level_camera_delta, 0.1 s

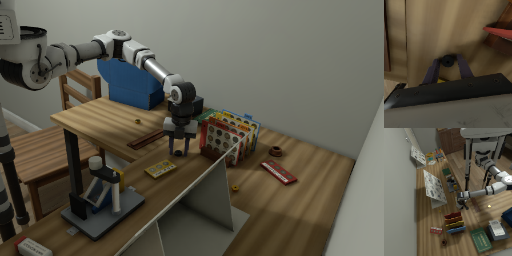R 3 591 904, 0 100 1, 100 0 -7, 40. Base. Camera 606, 4 48 88, 100 -9 0

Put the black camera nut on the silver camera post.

R499500499500500500460 B500500500
